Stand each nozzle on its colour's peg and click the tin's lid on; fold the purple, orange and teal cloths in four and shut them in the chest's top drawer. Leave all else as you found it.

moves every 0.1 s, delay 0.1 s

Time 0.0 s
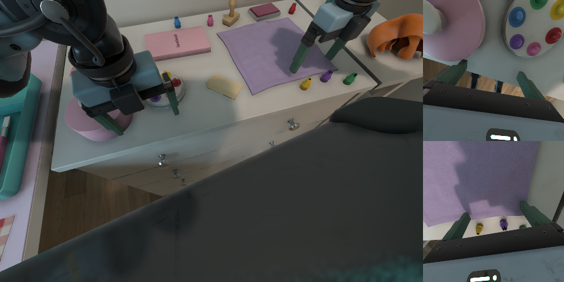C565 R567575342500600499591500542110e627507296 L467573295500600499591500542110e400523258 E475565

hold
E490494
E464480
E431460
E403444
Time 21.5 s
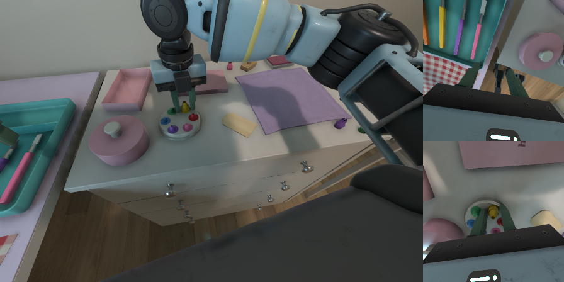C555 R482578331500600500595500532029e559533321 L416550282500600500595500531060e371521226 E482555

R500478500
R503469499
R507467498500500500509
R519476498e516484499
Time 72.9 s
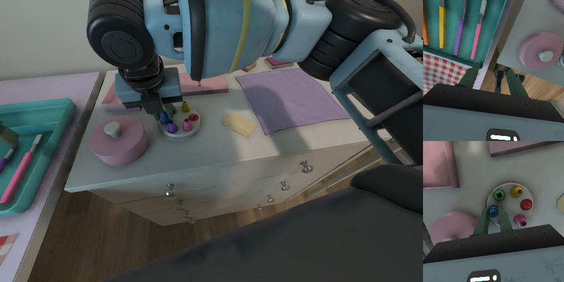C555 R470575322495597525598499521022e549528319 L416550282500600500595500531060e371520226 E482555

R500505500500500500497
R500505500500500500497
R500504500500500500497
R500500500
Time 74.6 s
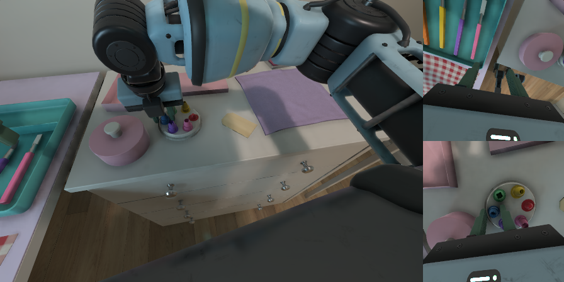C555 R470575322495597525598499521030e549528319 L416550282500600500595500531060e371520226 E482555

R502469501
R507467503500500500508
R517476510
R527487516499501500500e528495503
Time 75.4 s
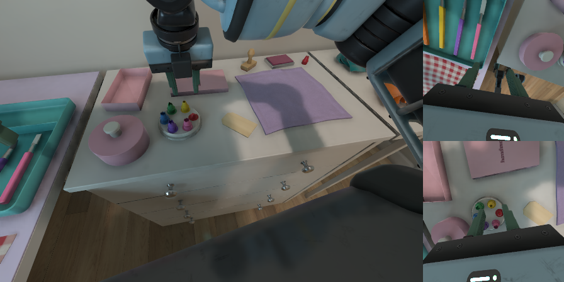C555 R489562333495597524598500519038e568523319 L417550282500600500595500531060e371520226 E482555

R538501522
R538500522499501499500e533501497
R538500522499502499500
R538500522499502500500
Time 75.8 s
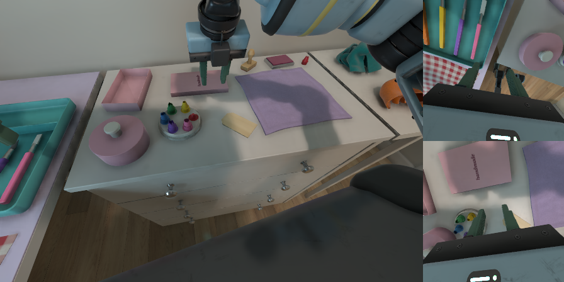C555 R505562343496597523598500518038e582525318 L416550282500600500595500531060e371520226 E482555

R538501522499502500500
R538501523
R538501523500501500500
R538500522500502500500e525501491
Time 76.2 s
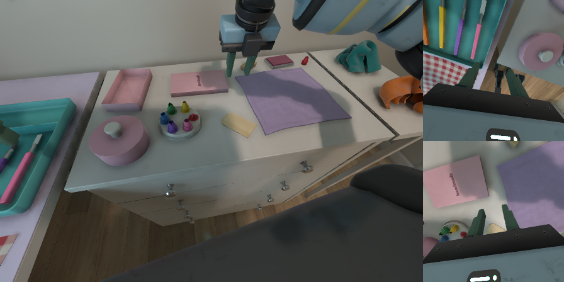C555 R522563353496598522599500516038e595528315 L416551282500600500595500531060e371521226 E482555

R538500522499502499500
R538500522
R538500522499501500500
R538500522500502500500
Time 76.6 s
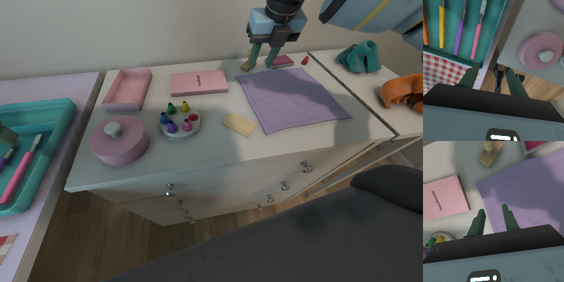C555 R538562362497598520599500514038e604529312 L416550282500600500595500531060e371520226 E482555

R538501522500502500500
R538501522e513499493
R538501522499502499500
R538500522
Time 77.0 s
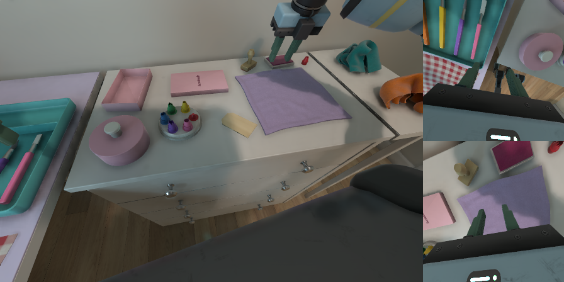C555 R555563372498598520599500511038e609529309 L416550282500600500595500531060e371520226 E482555

R537500522499501500500
R538500522500502500500
R538501522500502500500
R539501522
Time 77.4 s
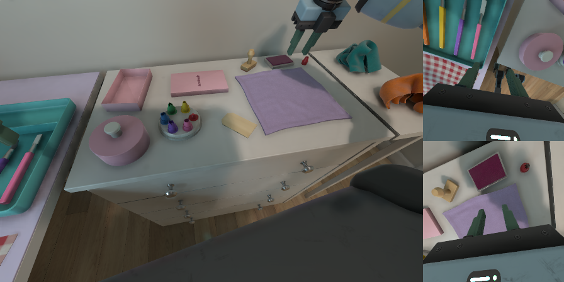C555 R571563382498598519600501509038e611530308 L416550282500600500595500531060e371520226 E482555

R538501522499501499500e496495502
R537501522499502499500
R532503523
R525509523500501500500
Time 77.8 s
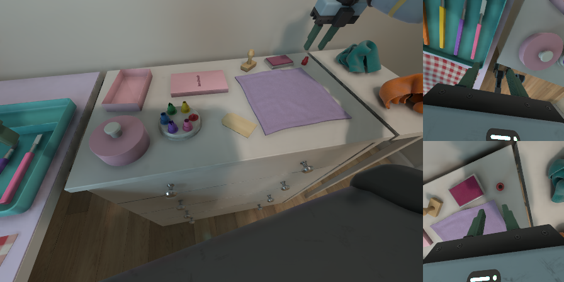C555 R586564392498599517600500507038e607529310 L416551282500600500595500531060e371521226 E482555

R514516522
R502520519
R497519515
R497514511
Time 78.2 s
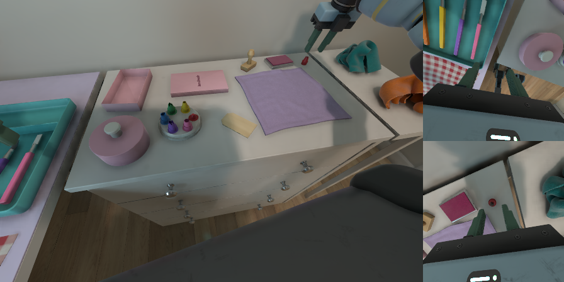C555 R589571400498599517600501507038e598531315 L416551282500600500595500531060e371520226 E482555

R498507506
hold
hold
hold
R500501500
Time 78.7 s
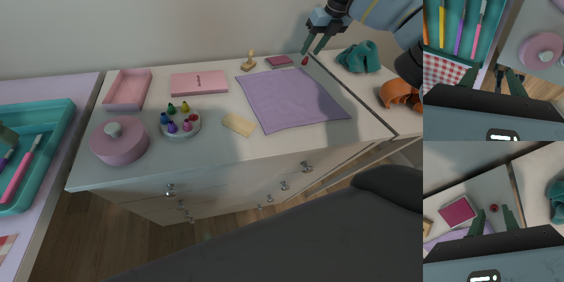C555 R589573401499598517600500507038e595531316 L416550282500600500595500531060e371521226 E482555

R500504500
R500506500
R500506500
R499506500
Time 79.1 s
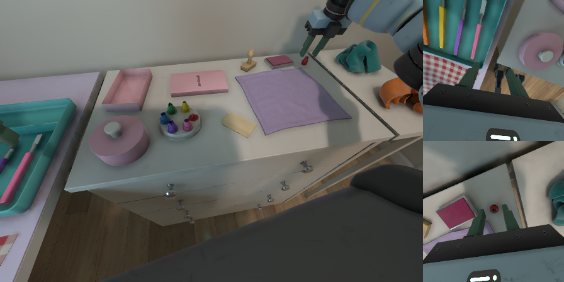C555 R589575401499598517600500507038e596532315 L416550282500600500595500531060e371520226 E482555

R499506500500501500500
R500506500
R500505500
R500505500
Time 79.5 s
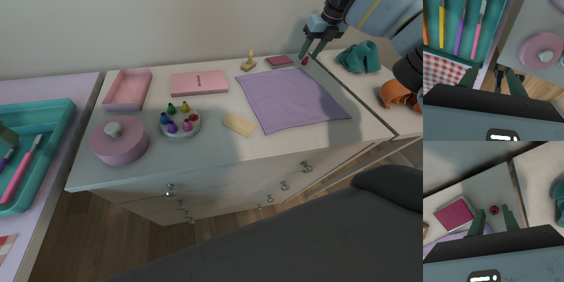C555 R589577401499598517600500506038e596534315 L416550282500600500595500531060e371520226 E482555

R499505500
R499506500
R500506500
R500506500
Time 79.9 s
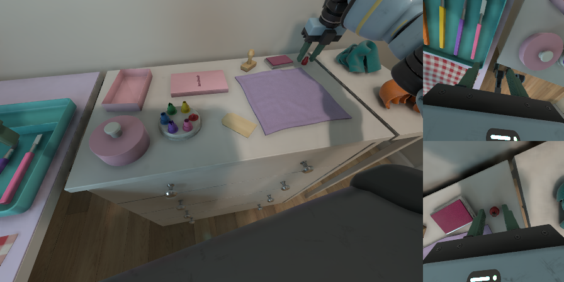C555 R588580401499598517600500506038e597535315 L416550282500600500595500531060e371520226 E482555

R500504500
R499503500
hold
hold
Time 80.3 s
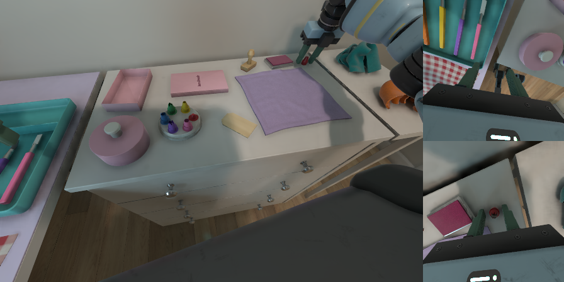C555 R588581401499598517600500506038e597536315 L416550282500600500595500531060e371520226 E482555

hold
R500500500500500499497
R500500500500500499497
R500500500500500500497
hold
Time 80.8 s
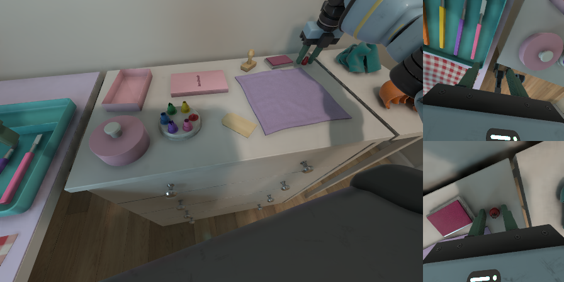C555 R588581401499598517600500506032e597536315 L416550282500600500595500531060e371520226 E482555

R501500500500500500497
R500500500
R500500500500500500497
hold
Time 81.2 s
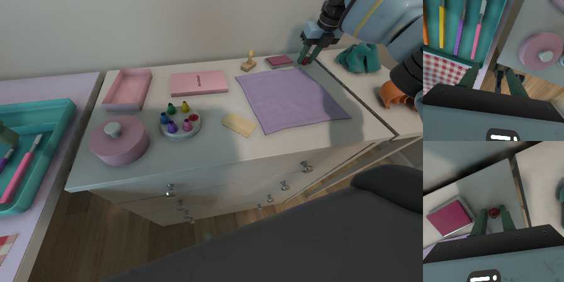C555 R588581401499598517600500506026e597536315 L416550282500600500595500531060e371520226 E482555

R500500500500500500497
hold
R500500500500500500497
hold
R500500500500500500497
R500500500500500500497
R500500500500500500497
R500500500500500500497
R500500500500500500497
R500500500500500500497
R500500500500500500497
R500495499500500500497
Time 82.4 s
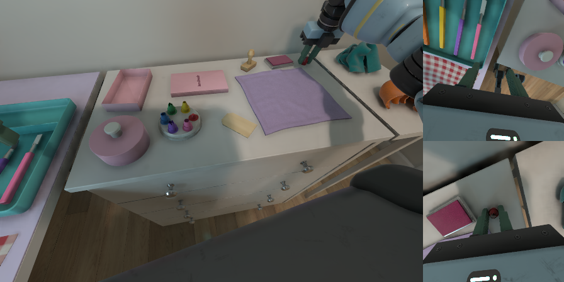C555 R588581401499598517600500506022e597536315 L416550282500600500595500531060e371520226 E482555

R500485498500500500497
R499475496500500500497
R497467494500500500497
R493466490500500500497e507484495
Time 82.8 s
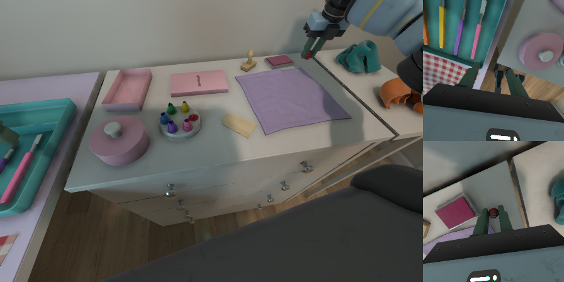C555 R588572400499598517600500506022e598532315 L416550282500600500595500531060e371520226 E482555

R485473486500500500497e512487493
R477483481500499500497e515494493
R470492477499498500497e515500492
R466496475500499500497e514501493
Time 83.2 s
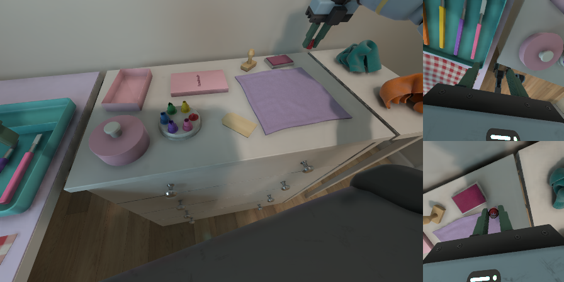C555 R579563392499598518600499507022e604528311 L416550282500600500595500531060e371520226 E482555

R464499474500499501497
R464499474499499501497
R463498474499498501500
R463498474500498500497
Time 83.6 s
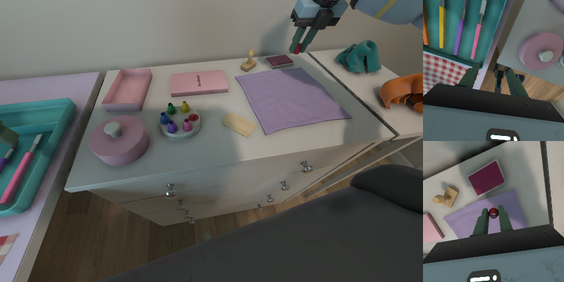C555 R563563380499598517600500509022e607529310 L416550282500600500595500531060e371520226 E482555

R463498474e497497502
R463499474499499500497e495496502
R464498474499499501497
R464498474499498501500
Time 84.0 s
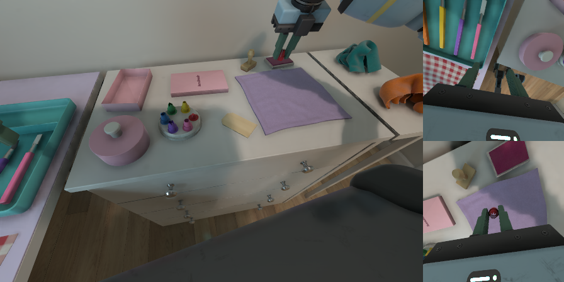C555 R548562369498598518599500510022e605528311 L416550282500600500595500531060e371520226 E482555

R464499474500498500497
R463499474
R463498474500499500497e484495507
R464498474499498500497e483493507
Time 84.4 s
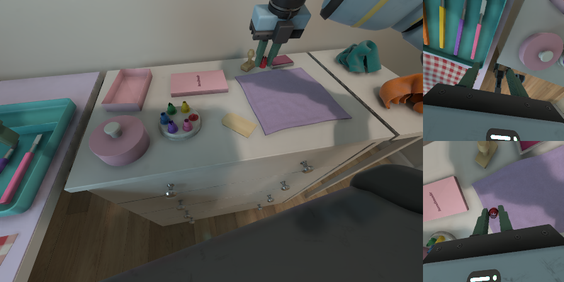C555 R534561359498598518599500512022e601528313 L416550282500600500595500531060e371520226 E482555

R464498474
R464499474
R464498474500499501497
R464499474500498501497
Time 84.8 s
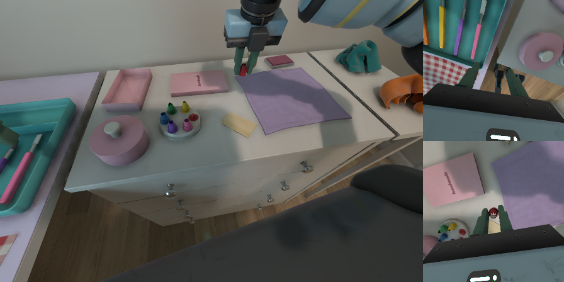C555 R517560346498598518599500514022e590526316 L416550282500600500595500531060e371520226 E482555

R464499474e474493505
R464498474499499500500
R464498474499499500497
R464499474500498500497
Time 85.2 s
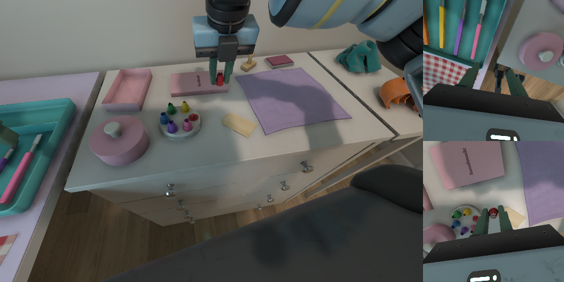C555 R501560334497599517599500516022e578523319 L416550282500600500595500531060e371520226 E482555

R465499475500498500497
R470504479
R481513486
R491520493e494505501
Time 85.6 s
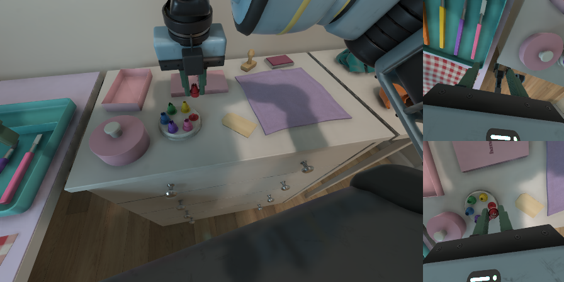C555 R489561326497598517598500518022e568522319 L416550282500600500595500531060e371520226 E482555

R497519498e501505501
R499513500e500506501
R500507500
hold
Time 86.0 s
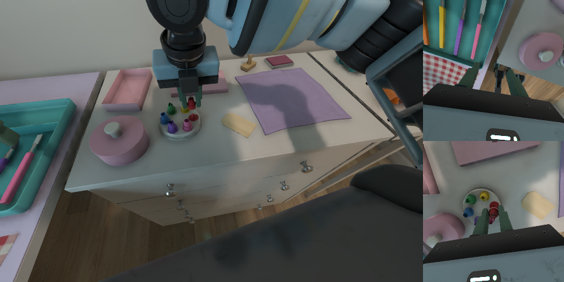C555 R488568325497599517598500518022e566526320 L416551282500600500595500531060e371521226 E482555

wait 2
R500501501
R500502501
R500504500
R500506500
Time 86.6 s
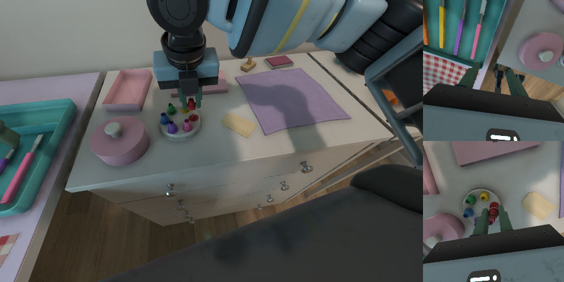C555 R488569325497598517598500518022e566526320 L416551282500600500595500531060e371521226 E482555

R500506500500499500500
R501506500
R501506500
R500505500
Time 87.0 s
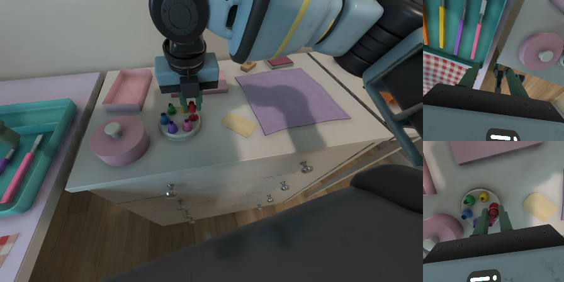C555 R488572325497599517598500519022e567528320 L416551282500600500595500531060e371521226 E482555

R500505500
R500506500
R500506500
R500506500
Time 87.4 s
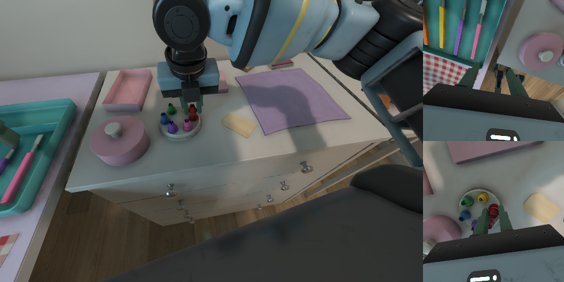C555 R488574325497598517598500519022e567529321 L416551282500600500595500531060e371521226 E482555

R500506500
R500506500
R500505500
R500505500
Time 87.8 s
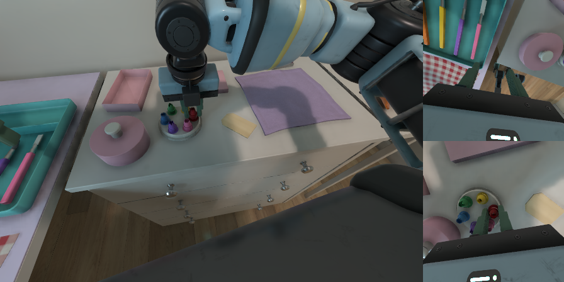C555 R488577325497599517598500519022e567531321 L416551282500600500595500531060e371521226 E482555

R500505500
R500504500500500500497
R500500500
hold
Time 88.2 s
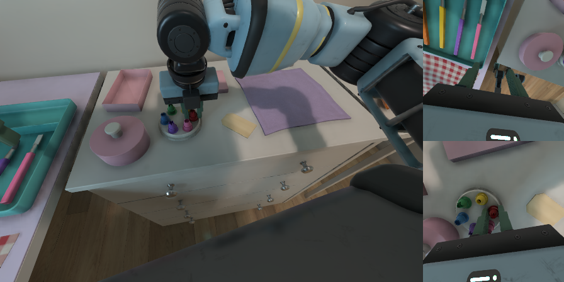C555 R488578325497598517598500519022e567531321 L416551282500600500595500531060e371521226 E482555

hold
R500500500500500500497
R500500500500500500497
R500500500500500500497
R500500500500500500507
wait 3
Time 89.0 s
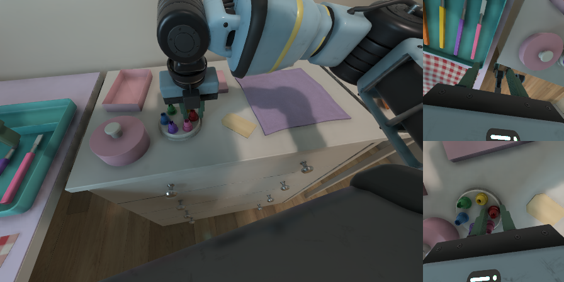C555 R488578325497598517598500519029e567531321 L416551282500600500595500531060e371521226 E482555

R500490500
R501479500
R501469500
R504466500500500500521 L501500500500500500495
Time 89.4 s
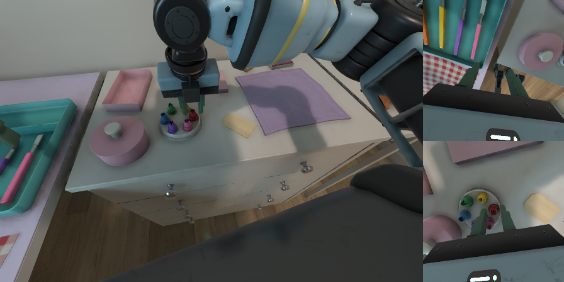C555 R488570325497598517598500518029e567528320 L416551282500600500595500531060e371521226 E482555

R514471501499499500500 L505500503
R525481503498498500500 L510501507
R534490504497498499500e530497498 L517502511
R539496505497498499500e536500496 L520502513
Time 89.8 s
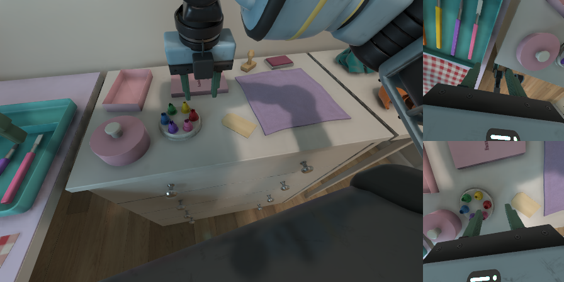C555 R498561326497599514598500521050e575524319 L421551285500600500595500531055e372520230 E482555

R542498505497497499500e539503494 L521502514
R543498504496497499500e537504493 L522502514
R541497504497497499500e536504490 L522502514
R541497504497498499500e535504489 L521502514
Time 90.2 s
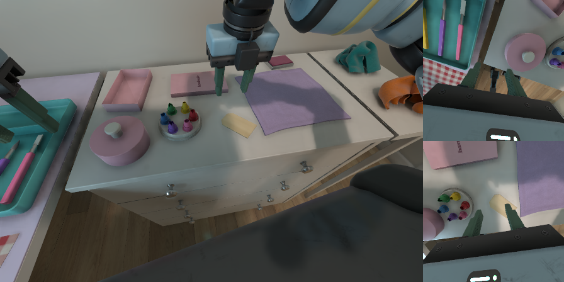C555 R516560328497600510597500525050e592526316 L430552291500600500595500532055e378518239 E482555

R542497505497498499500e535502486 L521502514
R542498505496497499500e534495483 L522502514
R542498505496497498500e533495482 L522503514
R541497504497498499500 L521503513
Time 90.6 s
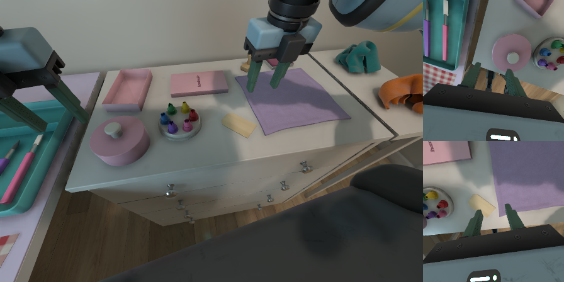C555 R534558331499600504596500529050e607525309 L439553297500600500595500531055e384517248 E482555

R537497504498498499500 L519506512
R532498504498498499500 L517510510
R524498503498498499500 L513513508
R517499502498499499500 L509515506
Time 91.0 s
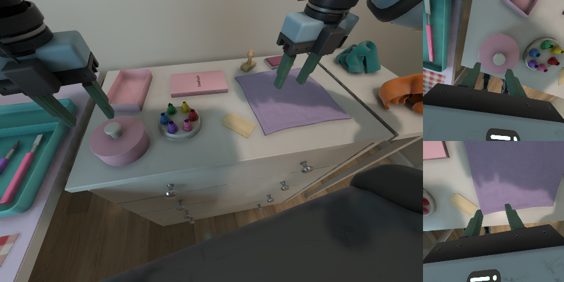C555 R548557332499600501595500531050e616527304 L446557302499600500595500532055e389518254 E482555

R508500501 L506513503
R503500500 L504509502
L502504501
L501502500
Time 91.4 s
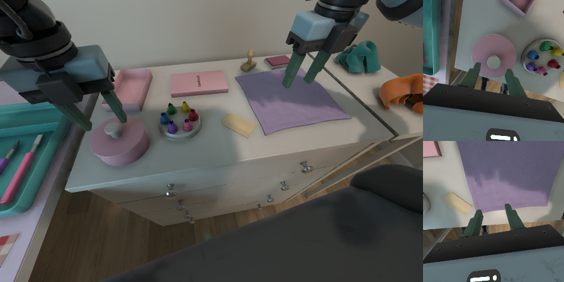C555 R550557332500600500595500532050e617528303 L448561303500600500595500532055e390520255 E482555

hold
L500500500
L500500500500500499491
L500502501
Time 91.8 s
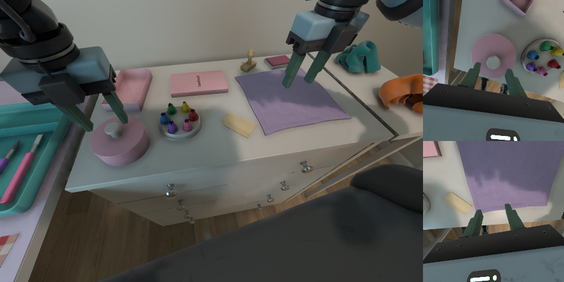C555 R550557332500600500595500532050e617527303 L448561303500600500595500532049e390520255 E482555

L499505501
L499506501
L500506501
L500505501e500500500
